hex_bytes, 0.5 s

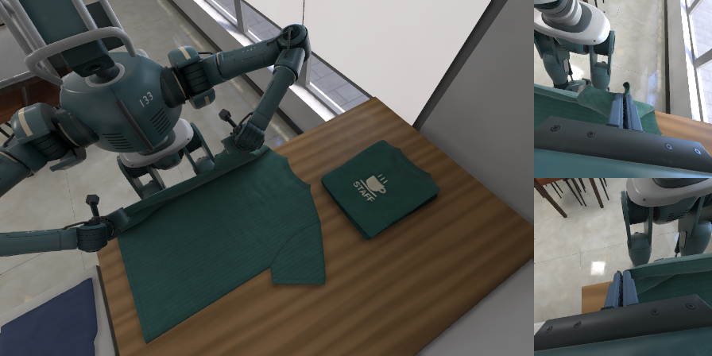R -544 752 315, -34 75 57, 86 -1 52, 4. L -145 663 541, -34 75 56, 85 0 52, 4. Base. Camera 849, -5 86 51, 100 6 0

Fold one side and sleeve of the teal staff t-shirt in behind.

841806831800800800FCF841805836800800800FA7862800805
